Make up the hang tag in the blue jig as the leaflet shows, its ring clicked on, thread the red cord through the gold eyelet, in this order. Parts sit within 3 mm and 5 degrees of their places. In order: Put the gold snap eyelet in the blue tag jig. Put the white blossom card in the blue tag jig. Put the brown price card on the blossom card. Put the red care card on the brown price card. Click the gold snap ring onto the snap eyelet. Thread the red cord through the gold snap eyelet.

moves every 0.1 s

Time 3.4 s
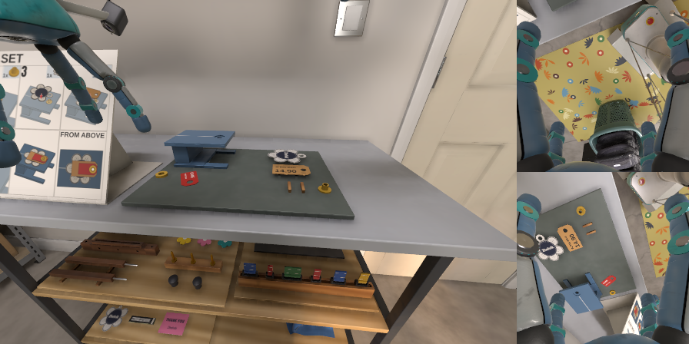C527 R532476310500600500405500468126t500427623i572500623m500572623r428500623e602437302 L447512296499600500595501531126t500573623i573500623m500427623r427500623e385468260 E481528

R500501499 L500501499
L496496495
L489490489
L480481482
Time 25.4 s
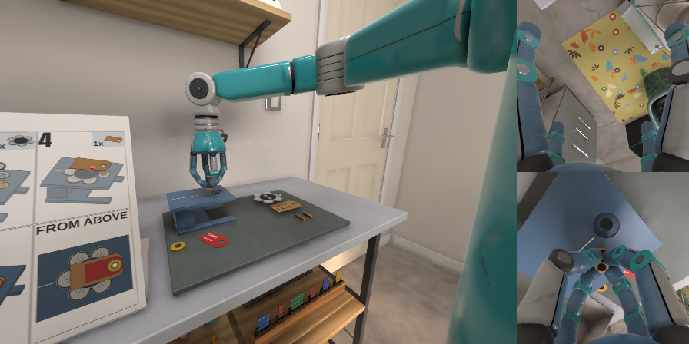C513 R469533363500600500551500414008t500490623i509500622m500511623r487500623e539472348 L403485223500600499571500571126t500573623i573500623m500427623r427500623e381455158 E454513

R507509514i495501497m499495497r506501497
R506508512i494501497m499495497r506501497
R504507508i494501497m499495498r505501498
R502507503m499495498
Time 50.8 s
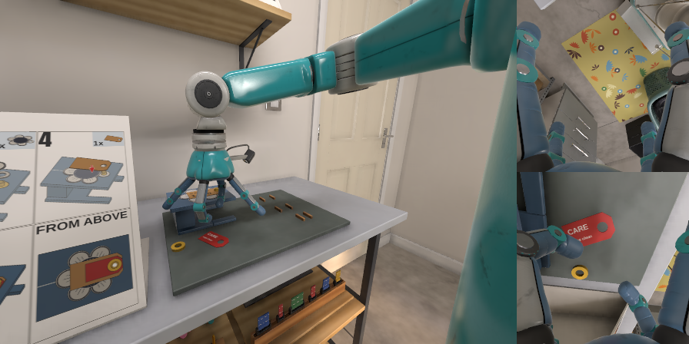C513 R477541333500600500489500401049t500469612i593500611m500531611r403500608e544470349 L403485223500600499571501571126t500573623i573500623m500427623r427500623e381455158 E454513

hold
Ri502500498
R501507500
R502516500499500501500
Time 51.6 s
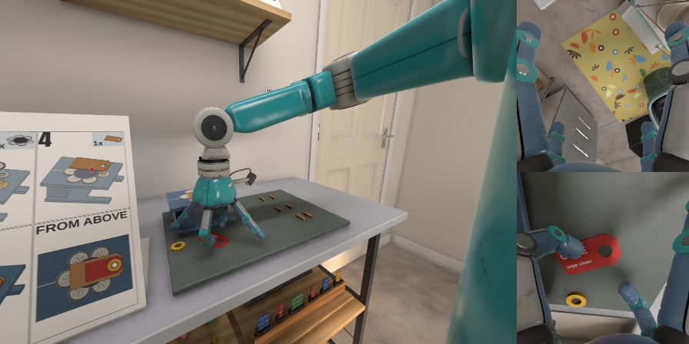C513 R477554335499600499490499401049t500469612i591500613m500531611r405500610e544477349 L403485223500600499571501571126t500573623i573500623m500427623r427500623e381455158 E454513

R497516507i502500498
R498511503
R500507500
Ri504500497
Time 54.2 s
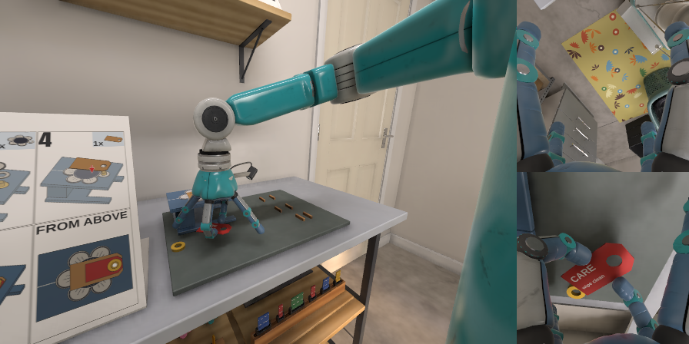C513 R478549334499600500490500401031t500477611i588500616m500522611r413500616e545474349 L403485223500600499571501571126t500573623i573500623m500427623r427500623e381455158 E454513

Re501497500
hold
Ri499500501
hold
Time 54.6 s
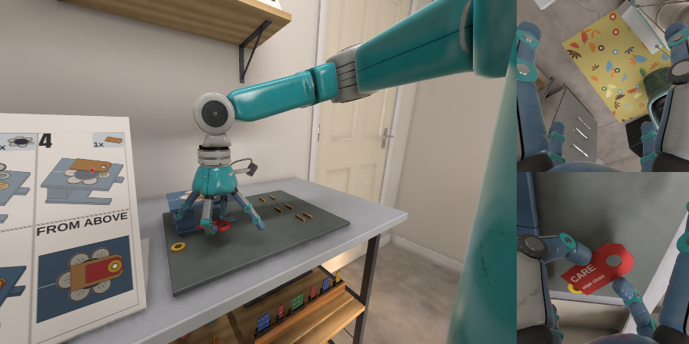C513 R478548334499600500490499401031t500477611i588500615m500522611r413500616e545474349 L403485223500600499571501571126t500573623i573500623m500427623r427500623e381455158 E454513

R501495499
R501485499i501500499
R500473502
R499463505
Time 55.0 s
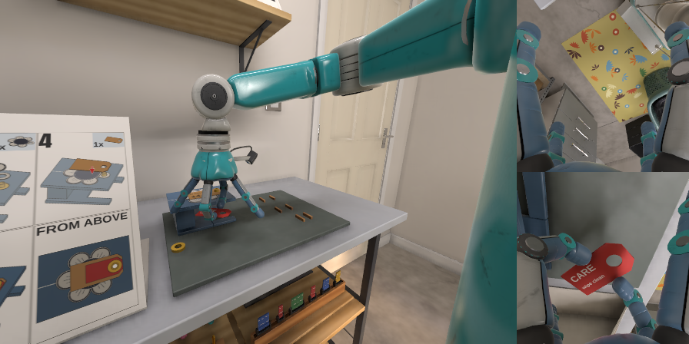C513 R478539335499600500490499401031t500477611i587500616m500522611r413500616e547471349 L403485223500600499571501571126t500573623i573500623m500427623r427500623e381455158 E454513

R496467512500492501500
R493479522500481504500
R491490530500475506500
R490497535499472507500
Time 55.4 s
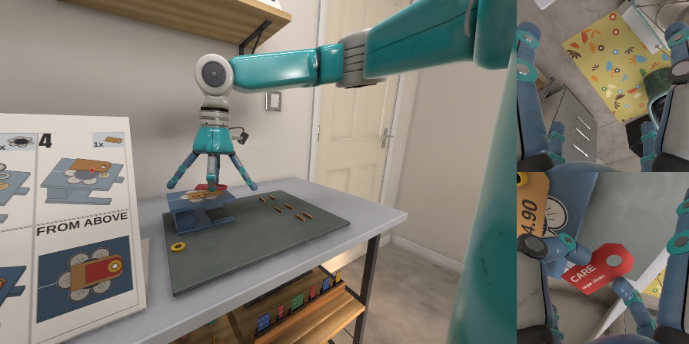C513 R475530345493600498519500402031t500477611i586500617m500522611r413500616e549468349 L403485223500600499571501571126t500573623i573500623m500427623r427500623e381455158 E454513

R489502536499472507500
R489505535499473506500e494508501
R491507529499478505500e494506500
R493510521499484504500
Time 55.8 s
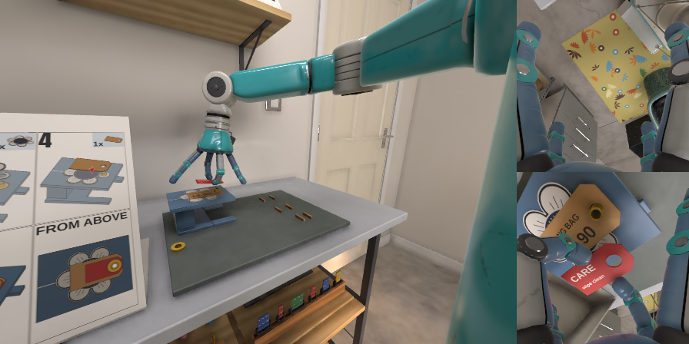C513 R470532359486599492552500415031t500477611i586500617m500522611r413500616e548470349 L403485223500600499571501571126t500573623i573500623m500427623r427500623e381454158 E454513

R497509511500491502500
R499504504
hold
hold
R501501500
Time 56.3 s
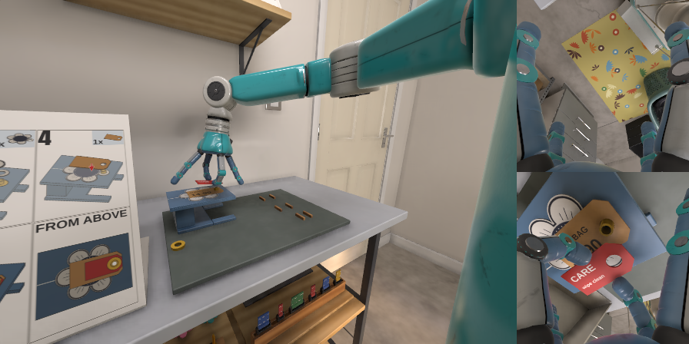C513 R469533361486599491557501418031t500477611i586500617m500522611r413500616e546472349 L403484223500600499571500571126t500573623i573500623m500427623r427500623e381454158 E454513

R499505506500500501500
R497510512
R497510511
R499508507
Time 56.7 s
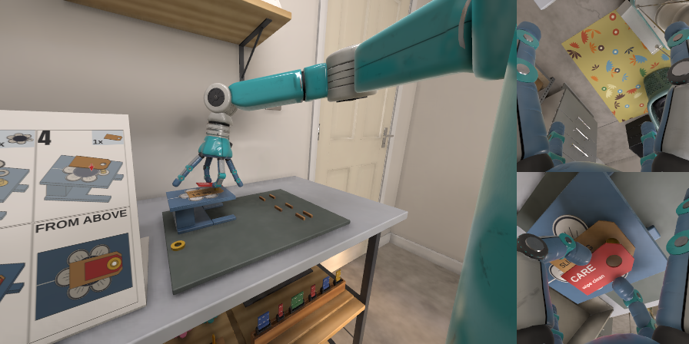C513 R468536365485598491557501418031t500477611i586500617m500522611r413500616e545475349 L403484223500600499571501571126t500573623i573500623m500427623r427500623e381454158 E454513

R500506502
R500505500
R499504499
R499503498
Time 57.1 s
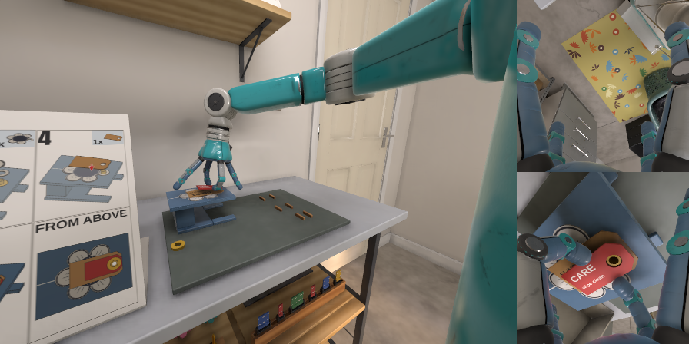C513 R468538366485598491557501418031t500477611i586500617m500522611r413500616e544476349 L403484223500600499571501571126t500573623i573500623m500427623r427500623e381454158 E454513

R499502498499500500500
R500503499
R501503500
R502503500
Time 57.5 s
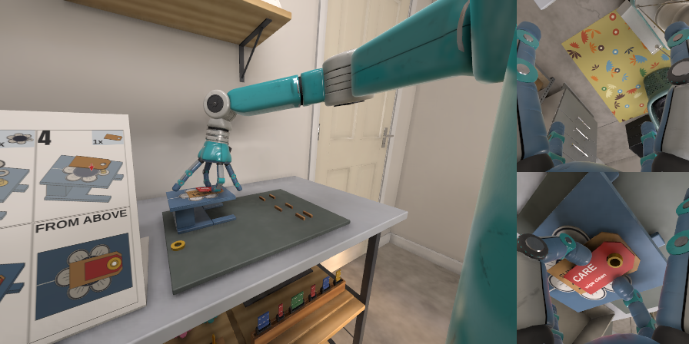C513 R468539366485598490557501418031t500478611i586500617m500522611r413500616e543476349 L403484223500600499571501571126t500573623i573500623m500427623r427500623e381454158 E454513

hold
hold
hold
hold
hold
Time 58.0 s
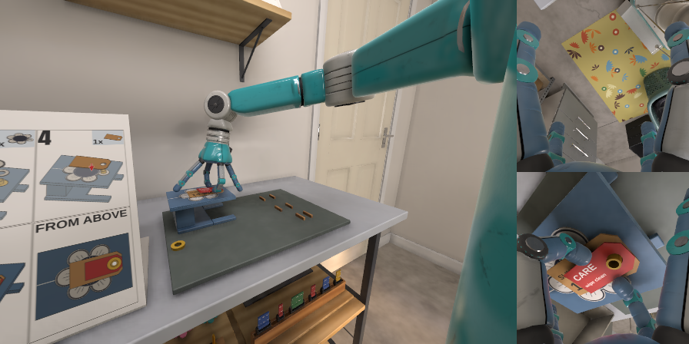C513 R468539366485598490557501418031t500478611i586500617m500522611r413500616e544477349 L403484223500600499571501571126t500573623i573500623m500427623r427500623e381454158 E454513

R501500500500501500500
R501501499500503500500
R500501499500504500500
R500501499500504500500
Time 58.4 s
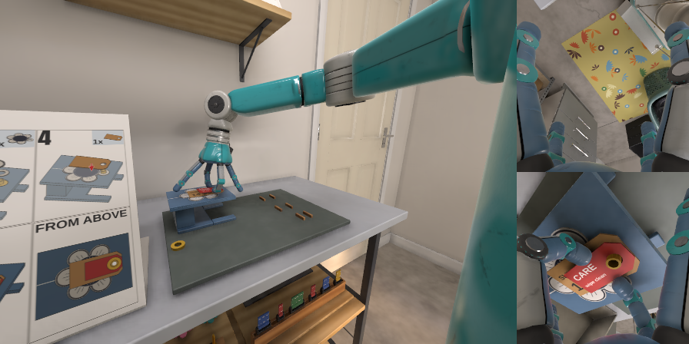C513 R468540366485598491553500416031t500478611i586500617m500522611r413500616e544476349 L403484223500600499571501571126t500573623i573500623m500427623r427500623e381454158 E454513

R500500499501503501500
R501500500501503501500
R501501500500502500500
hold
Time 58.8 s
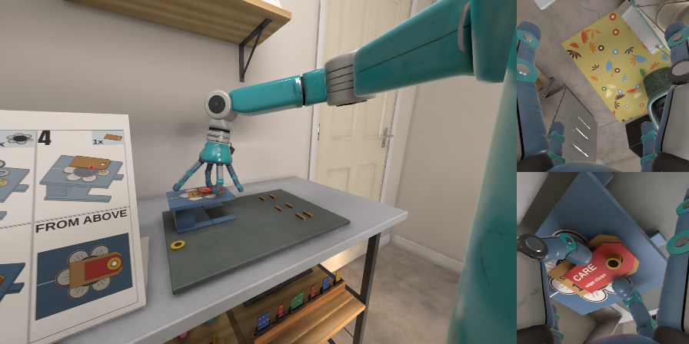C513 R468539366484598492550501413031t500478611i586500617m500522611r413500616e544476349 L403484223500600499571501571126t500573623i573500623m500427623r427500623e381454158 E454513

hold
hold
Rt500501499i502500499m500498499
Rt500501500i501500500m500499500
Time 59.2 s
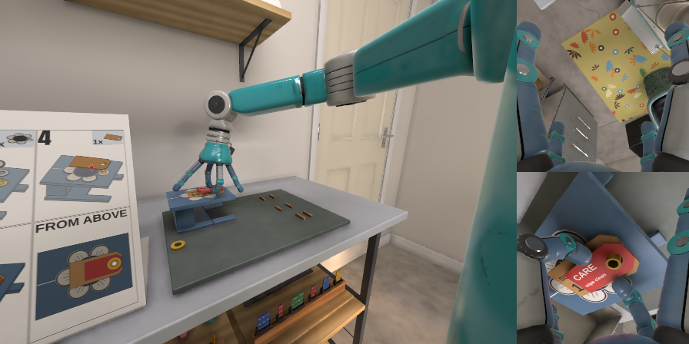C513 R468540366484598492550501413031t500477611i586500617m500522611r413500616e544476349 L403484223500600499571501571126t500573623i573500623m500427623r427500623e381454158 E454513

Rt500498500m500502500
Rt500497500m500503500
Rt500495500m500505500r499500500
Ri506500496m500505500r495500496
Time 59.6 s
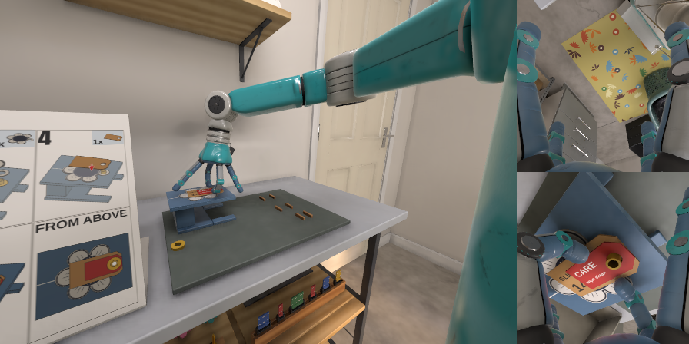C513 R468540366484598492550501413038t500474611i585500618m500525611r412500616e544476349 L403484223500600499571501571126t500573623i573500623m500427623r427500623e381454158 E454513

Ri507500494r494500495
Ri506500496r493500494
Rr492500494
Ri508500494
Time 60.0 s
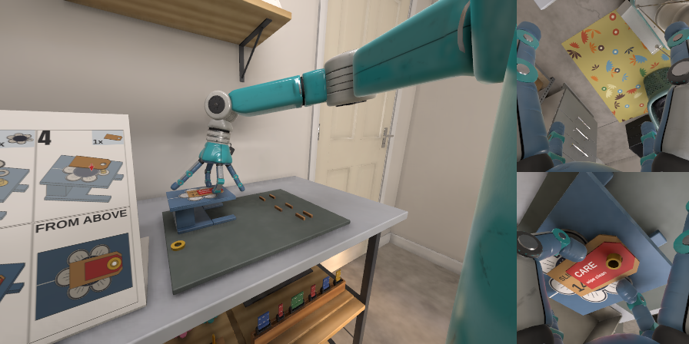C513 R468540366484598492550501413042t500472611i590500614m500528611r408500612e544476349 L403484223500600499571501571126t500573623i573500623m500427623r427500623e381454158 E454513

R501495500r494500495
R501486500r497500498
R500481499i503500497
R500480499
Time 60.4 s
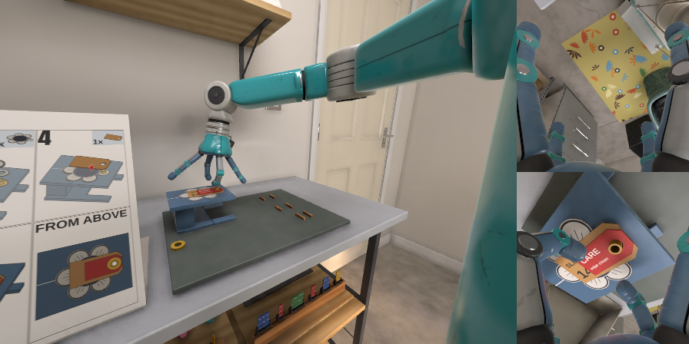C513 R468533366484598492550501413042t500472611i594500610m500528611r404500609e545474349 L403484223500600499571501571126t500573623i573500623m500427623r427500623e381454158 E454513

R500485499
R501494499i503500497
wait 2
Rt500499501i502500498m500501501
Rt500494505i499500501m500506505r503500503
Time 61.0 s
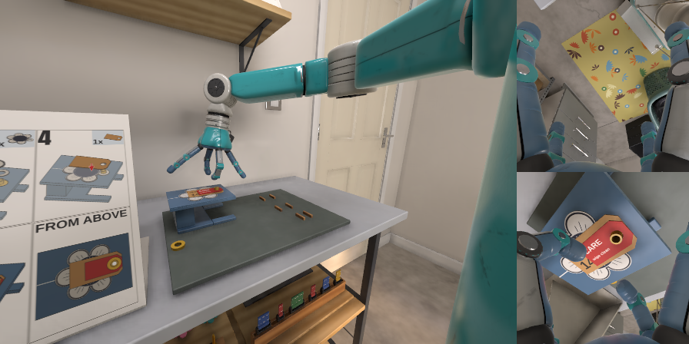C513 R468530366484598492550501413043t500472611i594500611m500528611r404500609e545473349 L403484223500600499571501571126t500573623i573500623m500427623r427500623e381454158 E454513

Rt500481512i492500506m500519512r510500508
Rt500468513i484500510m500530513r518500512
Rt500462507i481500510m500535508r521500512
Ri486500507m500527502
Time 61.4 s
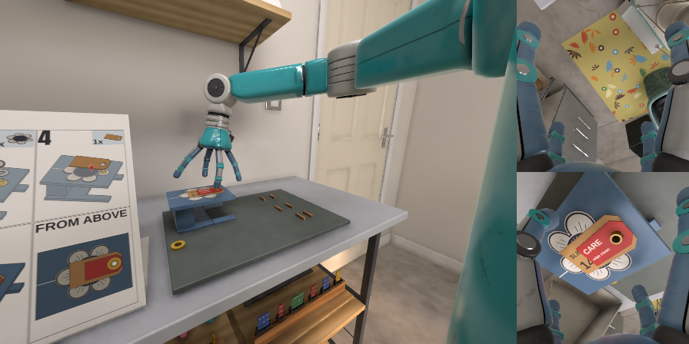C513 R468531366484598492550501413110t500437625i578500621m500560625r422500621e545473349 L403484223500600499571501571126t500573623i573500623m500427623r427500623e381454158 E454513

Rt500485498m500517498
hold
Rm500504499
R501500498500499500500t500504500i495500501m500497500r506500501
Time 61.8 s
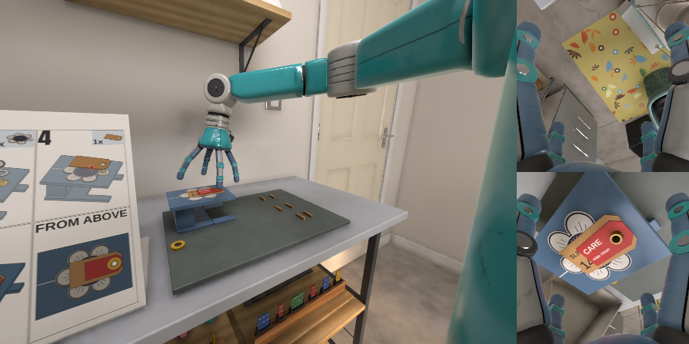C513 R468531366484598492550501413126t500428623i573500623m500572623r427500623e545473349 L403484223500600499571501571126t500573623i573500623m500427623r427500623e381454158 E454513

R502499491501496499500t500513500i487500501m500488500r513500501e499495500
R502498484502493498500i488500500r513500500e502491499
R503498479502490498500t500510499i490500499m500490499r511500499
R503498478502489498500t500506499i490500499m500490499r510500499
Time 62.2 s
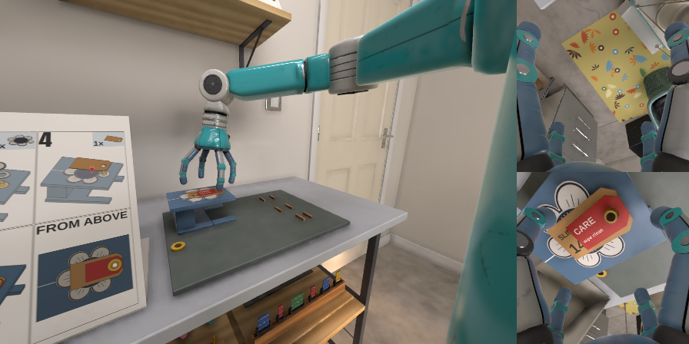C513 R469530359487599492560501420104t500441623i559500623m500559623r442500623e545471349 L403485223500600499571501571126t500573623i573500623m500427623r427500623e381455158 E454513

R503498478502490498500t500505500i489500500m500489500r512500500
R503497477502490497500t500505500i488500500m500488500r513500500
R503497477502489497500t500505500i488500500m500488500r513500500
R503498477502489498500t500507500i488500500m500488500r512500500
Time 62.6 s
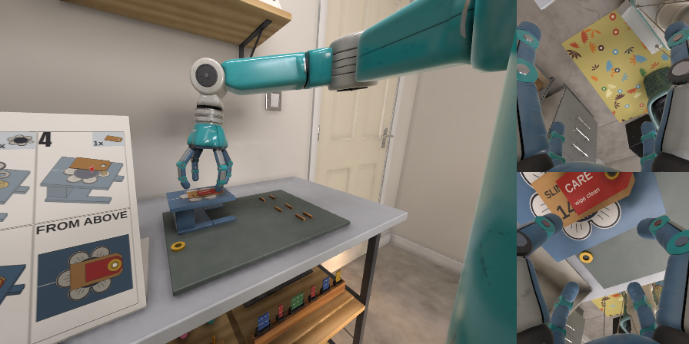C513 R470529349492600494572501431084t500448623i546500623m500545623r456500623e545469349 L403485223500600499571501571126t500573623i573500623m500427623r427500623e381455158 E454513

R503499477502489498500t500508500i488500500m500488500r512500500
R503499478502489497500t500509500i488500500m500488500r512500500
R501500479502489497500t500509500i488500500m500488500r512500500
R500502481502489498500t500511500i493500500m500495500r505500500
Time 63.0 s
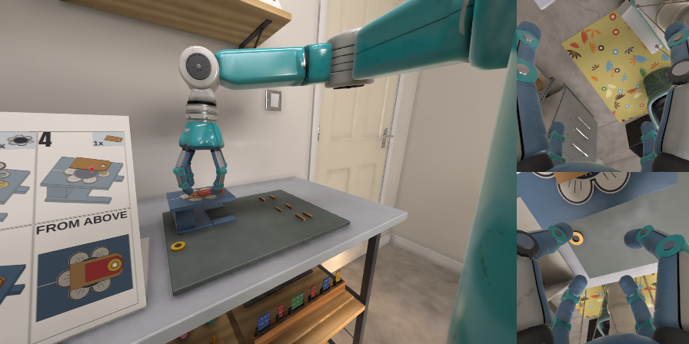C513 R470528340497600496583500444061t500458623i533500623m500532623r469500623e543468349 L403485223500600499571501571126t500573623i573500623m500427623r427500623e381455158 E454513

R498505483502492498500t500512500i495500500m500495500r505500500
R497506486501495499500t500512500i496500500m500496500
R497508488501497500500t500501500i496500499m500495499r504500499
R496510489501497500500t500502499i491500498m500491498r508500498
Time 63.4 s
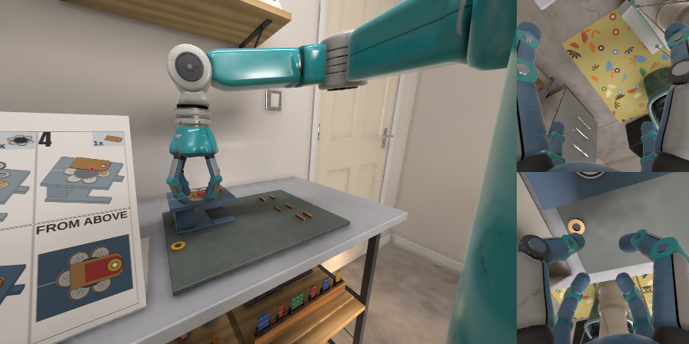C513 R469531334499600498587500451046t500468623i528500623m500528623r473500623e540469348 L403485223500600499571501571126t500573623i573500623m500427623r427500623e381455158 E454513

R495510490501497499500t500501500i499500500m500499500r501500500
R495510491501497499500t500506499i496500499m500496499r504500499
R495511492500497500500t500502501i503500501m500503501r497500501e490501498
R495511492500497500500t500501500i499500500m500499500r501500500
